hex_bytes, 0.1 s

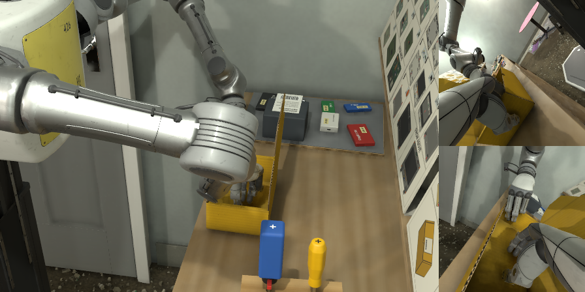R 47 850 1102, 0 100 -2, 36 1 93, 36, tips 14 25 134, 25 77 135, 6 77 135, -11 44 71. L 46 842 1244, 34 90 -27, 29 17 94, 4, tips 17 -40 133, 25 -61 134, 5 -60 134, -11 -47 60. Base. Camera 880, 0 53 85, 100 1 0

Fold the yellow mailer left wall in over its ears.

7F87F7801800800800A7A8008008008008008008008008008008008007F97F6804800800800FEA8008008008008008008008008008008008008048017FD
